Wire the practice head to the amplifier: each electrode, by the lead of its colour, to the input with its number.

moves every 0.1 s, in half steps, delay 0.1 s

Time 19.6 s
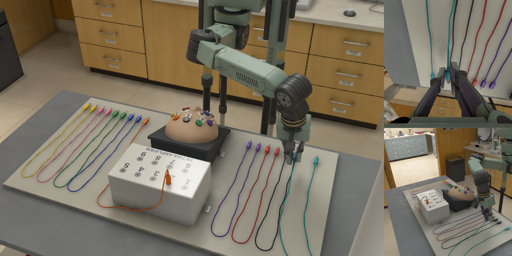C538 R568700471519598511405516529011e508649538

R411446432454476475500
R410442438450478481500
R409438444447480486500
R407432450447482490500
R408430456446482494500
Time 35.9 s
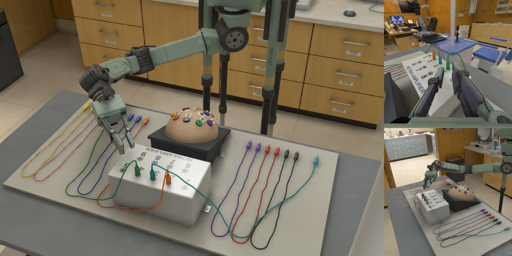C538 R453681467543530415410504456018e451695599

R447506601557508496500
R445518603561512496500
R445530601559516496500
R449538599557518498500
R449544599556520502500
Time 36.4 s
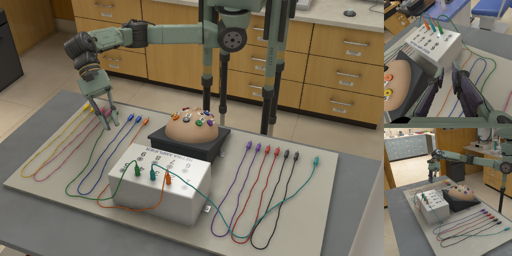C538 R439685495537567436407527475018e447674613

R447546599556522504500
R449546599556524506500
R449544599556524506500
R449538599555526508500
R451532597555526512500
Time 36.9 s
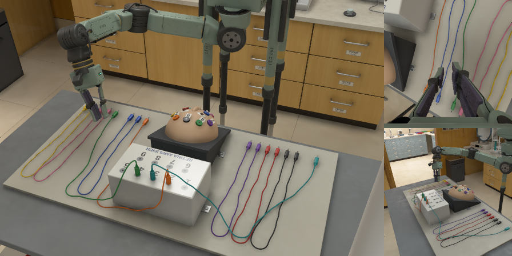C538 R425696521524592470404528510018e448661619

R456526592555524514500
R458522588555522512500
R461520580547520511500
R464520571537514510500
R472520557525508507500
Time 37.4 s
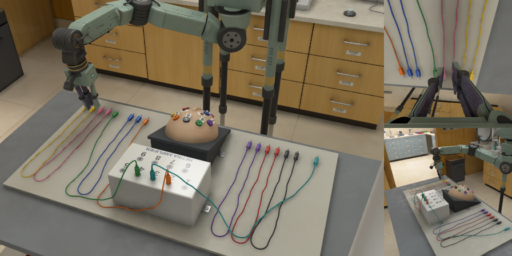C538 R414703545512599511408507538018e451651617

R479522548518506504500
R484524537
R490524523
R495520513
R498514504
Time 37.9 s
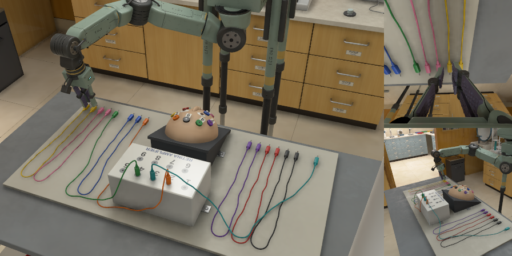C538 R410709555510597521409501542018e451652619

R498508500
hold
R500500500
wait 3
R500508500502496500500
R498516498502492500500
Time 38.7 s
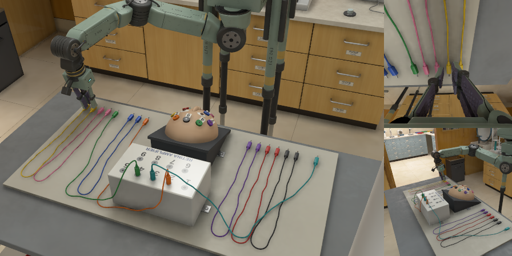C538 R409710556510597521409500542018e450653620

R498520498500494500500
R500520500
R500518502
R500514500
R500508500
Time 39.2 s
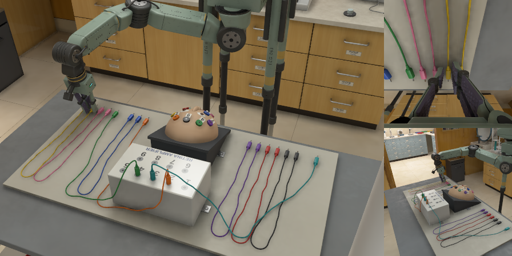C538 R409715556509597522408500538018e450655620

hold
hold
R500504500500498500482
hold
hold
hold
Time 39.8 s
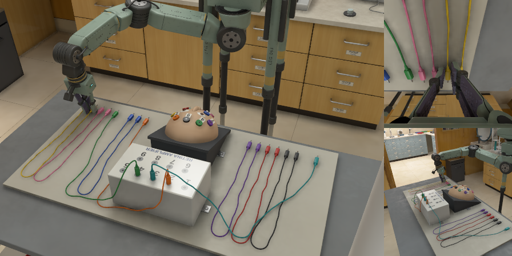C538 R409716556508597522407500538012e450655620

hold
hold
hold
hold
R502494496
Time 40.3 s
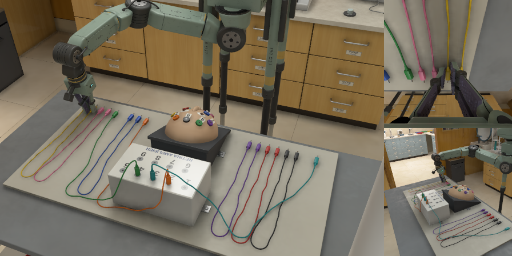C538 R409716556508597522407500538011e450655620

R505482490
R510468479
R518460464498500500500
R526452442490496497500
R534446425481492492500
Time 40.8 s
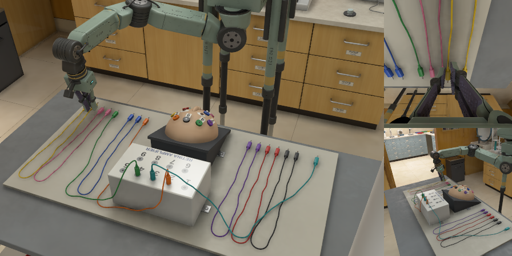C538 R412708549509598520407501537011e450653617

R539442414469486487500
R544440404456480483500
R547442400447478484500
R547442398445480484500
R547442400445482486500
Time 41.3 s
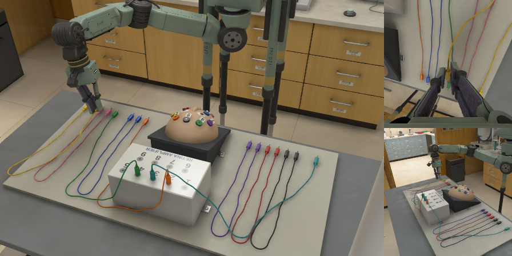C538 R423693525520597487404522518011e451652611

R545440400443482488500
R545436402443484492500
R545432402442486494500e496526502
R542432406442488498500e494528497
R542432404441490502500e493540489
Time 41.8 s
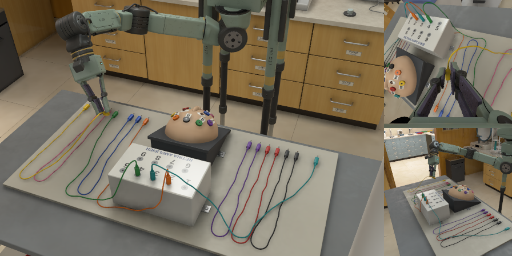C538 R435675498532578446406531488011e449658610

R543440402443492504500e494548481
R543448398443492506500e497550472
R537466401447492508500
R536484403449494509500
R529506413457496507500
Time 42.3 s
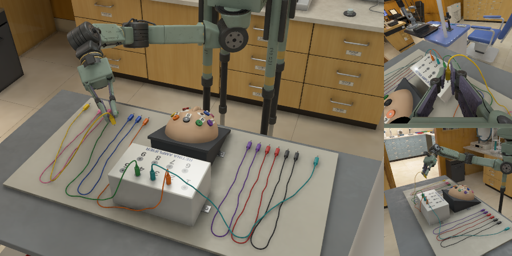C538 R446662472535545418406515468011e449670602

R526522426465498508500
R518536446473498507500
R512546465481498506500
R506558481487500505500
R503562490492500503500
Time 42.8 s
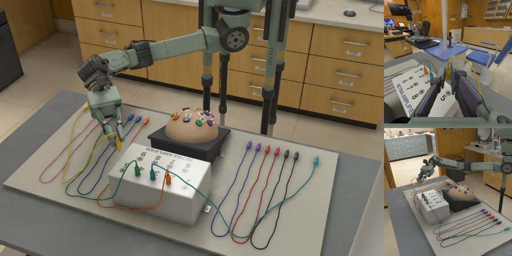C538 R451670457535525410407500464011e451686594

R500552496
R500540500
R500528500
R500520500
R500510500
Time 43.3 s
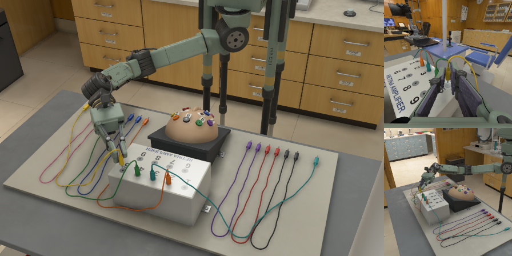C538 R451681456535522409407498464011e452695595

hold
hold
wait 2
R500504500
R500508500
R500514500
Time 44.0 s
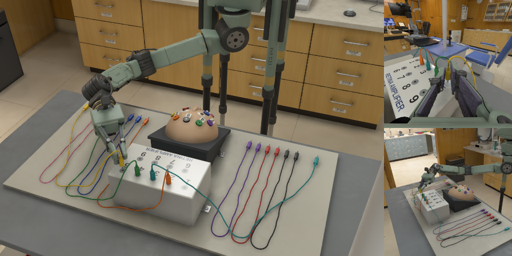C538 R451682456535523409407498464011e452696595

R500518500
hold
hold
R500508498
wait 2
R502516498
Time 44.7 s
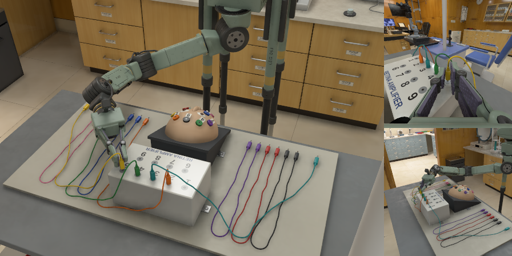C538 R451684456535522409407498464011e453698595

R502524496504498502500
R502532496506498503500
R503538494508498503500
R503538494
hold
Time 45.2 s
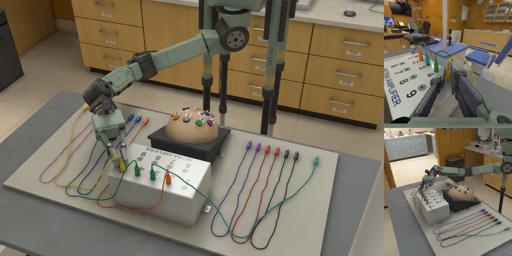C538 R451687456535522409407497463011e453699595

hold
R500516496504500500510
R500504500502500500507
R500500500500500500500
hold
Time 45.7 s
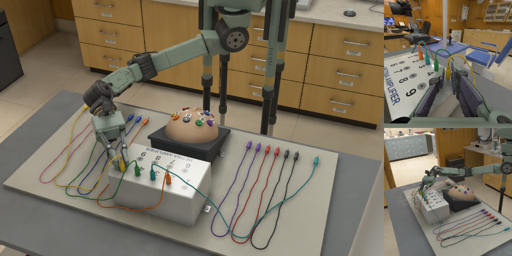C538 R451687456535522409407497463017e453700595

hold
hold
R497498508
R492494517
R487484531
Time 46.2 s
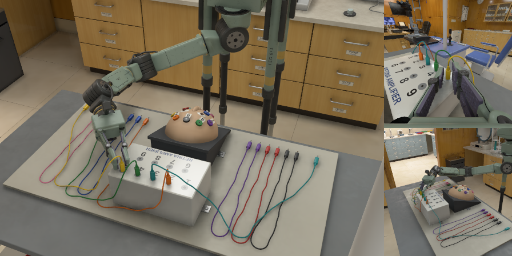C538 R451686457535522409407497463018e453699595

R483474542504500498500
R478460558517500496500
R473452566531502493500
R472458571545504491500
R474472574556506488500
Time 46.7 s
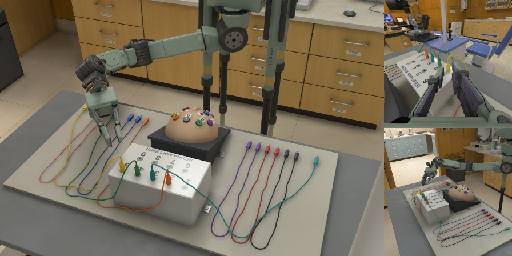C538 R445677471535535413407506465018e449690604

R475488584560512484500
R480504594562516484500
R487522603560520486500
R495536604559522490500
R503548607561524494500
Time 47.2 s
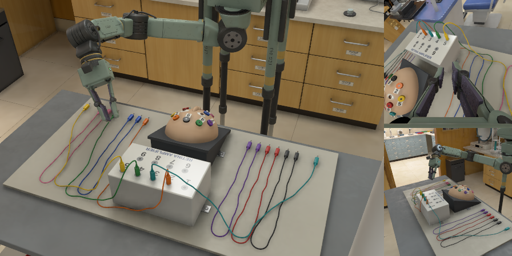C538 R440678496532571438406532490018e448666613

R511552604559524498500
R518554596558524502500
R521552587558520504500
R522550575557516508500
R523548565557514512500
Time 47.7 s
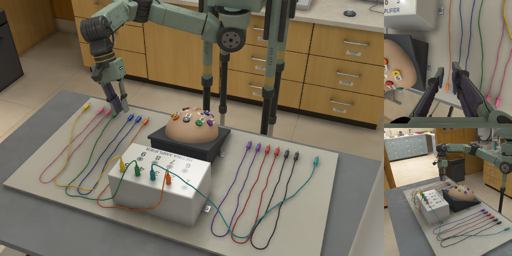C538 R444691521522595477408528527018e451651622

R524548557555512514500
R521546550549508513500
R517544544539506510500
R514542536525504507500e504490484
R509536525514502503500
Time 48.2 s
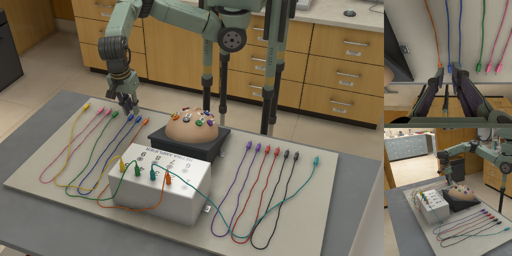C538 R450703535511598517409502542018e454643615

R508532517506500501500
R505524509
R502516504
R500508500
hold
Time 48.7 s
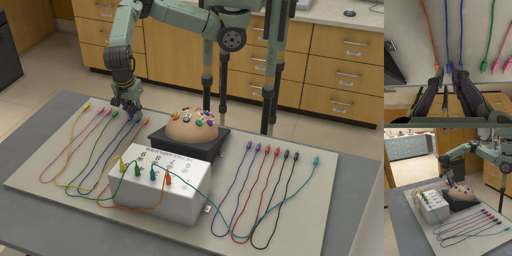C538 R451710539510597521410500543018e454643615

hold
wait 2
R498508500500494500500
R498516498500488500500
R500520498
R500520500
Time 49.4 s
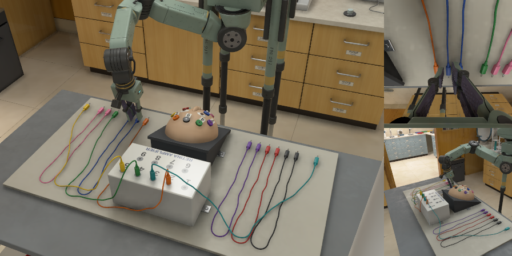C538 R451712538509597522408500539018e453645615

R500518502
R500514500
R500508500
hold
hold
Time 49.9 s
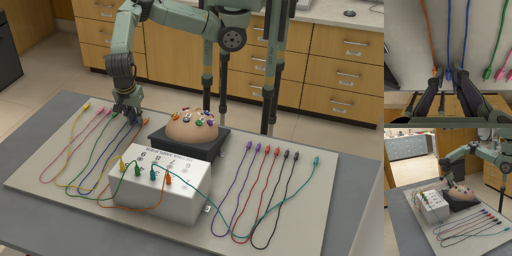C538 R451715538509597522407500538018e453646615

R500504500500500500482
hold
hold
hold
hold
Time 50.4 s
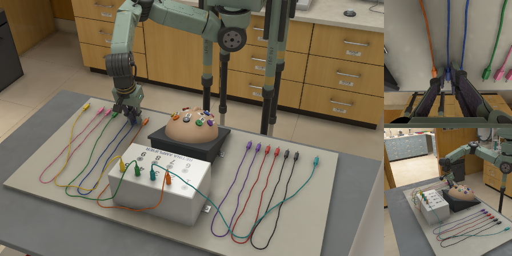C538 R450716539508597522408499538012e453646615

hold
hold
hold
R500492496
R501482492
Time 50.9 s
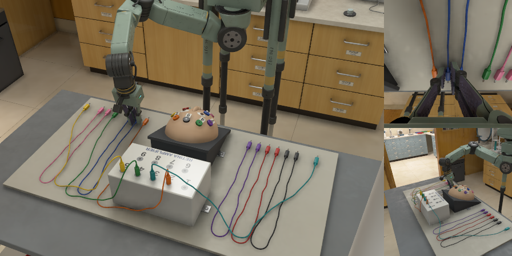C538 R451716538508597522407499538011e453646615

R496466479
R494456465
R490446441
R484438420
R482438404498500504500
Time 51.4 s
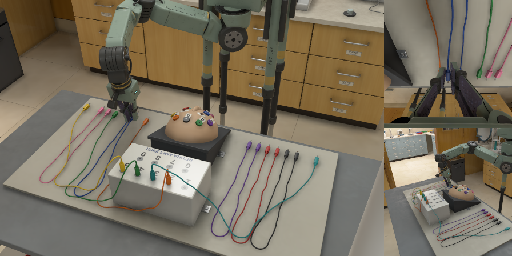C538 R449704528509597522407500538011e454644607

R482436389491500509500
R482440387480504518500
R484440386467506523500
R487436392455508521500
R491428394448510517500e502500496
